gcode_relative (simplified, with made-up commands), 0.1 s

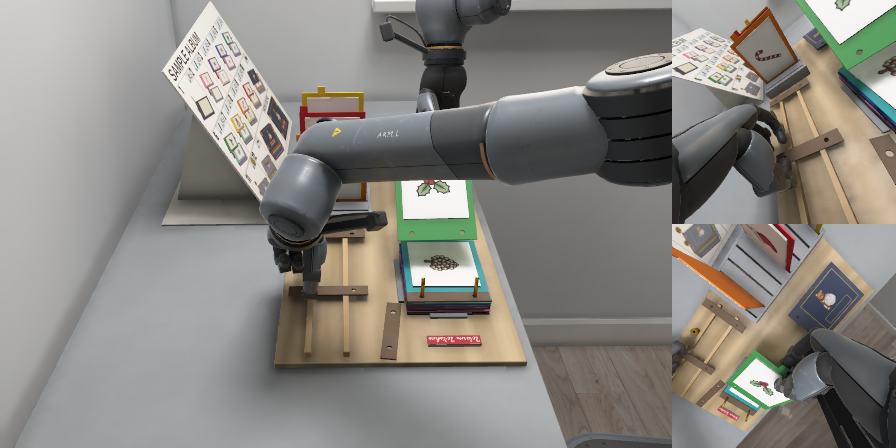R 511 -89 144, -9 85 -52, 5 -52 -85, 0, tips 17 39 123, 24 54 124, 6 54 124, -13 42 57. L 679 92 31, 0 0 -100, -29 96 0, 11, tips 18 -27 108, 26 -65 109, 6 -44 75, -13 -40 67. Base. Camera 551 816 582, 10 -84 -53, -99 -11 -1

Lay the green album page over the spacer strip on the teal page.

T1 G91 G1 X-2.9 Y5.5 Z-4.3 A3.8 B0.4 C0.0 S0.0
T2 G91 G1 X0.0 Y0.0 Z0.0 A0.0 B0.0 C0.0 S10.9
